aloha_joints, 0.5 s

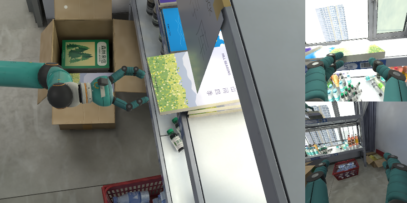R joints -12 15 56 138 120 -51 31, 331 -387 767, 91 41 -7, 40 -91 -8, 126, tips 0 -75 146, 12 74 147, -12 74 147. L joints 114 53 -20 87 -7 -92 121, 740 366 1149, 81 58 -5, 57 -81 -15, 60, tips 0 39 146, 12 -38 147, -12 -38 147. Torso joints 229. Base. Camera 960 -237 2372, -13 42 -90, 90 43 8
[1.983, 0.924, -0.343, 1.517, -0.118, -1.599, 2.109, 0.48, 0.000, 0.039, 0.146, 0.012, -0.038, 0.147, -0.012, -0.038, 0.147, -0.210, 0.262, 0.971, 2.406, 2.097, -0.896, 0.547, 1.00, 0.000, -0.075, 0.146, 0.012, 0.074, 0.147, -0.012, 0.074, 0.147, 0.229, 0.000, 0.000, 0.000]

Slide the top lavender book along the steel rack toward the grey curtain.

[2.026, 0.909, -0.341, 1.284, -0.125, -1.402, 2.101, 0.48, 0.000, 0.040, 0.146, 0.012, -0.039, 0.147, -0.012, -0.038, 0.147, -0.210, 0.263, 0.972, 2.406, 2.097, -0.895, 0.548, 1.00, 0.000, -0.075, 0.146, 0.012, 0.074, 0.147, -0.012, 0.074, 0.147, 0.229, 0.000, 0.000, 0.000]
